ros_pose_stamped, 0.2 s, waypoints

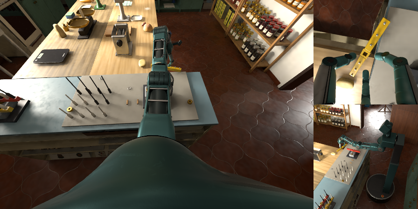R 746 -128 67, 8 -8 -99, -92 38 -10, 54, tips 0 -35 153, 30 17 152, -30 17 152. Base. Camera 99 -7 576, 53 -5 -85, -10 -100 0
pose: {position: {x: 0.7464, y: -0.1279, z: 0.0666}, orientation: {x: -0.553, y: 0.831, z: -0.054, w: 0.013}}
gripper: {position: 0.0536}
thumb: {thumb_x: 0.0000, thumb_y: -0.0354, thumb_z: 0.1526}
index: {index_x: 0.0303, index_y: 0.0175, index_z: 0.1525}
middle: {middle_x: -0.0302, middle_y: 0.0174, middle_z: 0.1525}
base: {forward: 0.0000, left: 0.0000, turn_left: 0.000}

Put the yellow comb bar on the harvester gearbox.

pose: {position: {x: 0.7463, y: -0.1315, z: 0.0661}, orientation: {x: -0.558, y: 0.829, z: -0.040, w: 0.004}}
gripper: {position: 0.0418}
thumb: {thumb_x: 0.0000, thumb_y: -0.0320, thumb_z: 0.1516}
index: {index_x: 0.0263, index_y: 0.0150, index_z: 0.1515}
middle: {middle_x: -0.0262, middle_y: 0.0149, middle_z: 0.1515}
base: {forward: 0.0000, left: 0.0000, turn_left: 0.001}
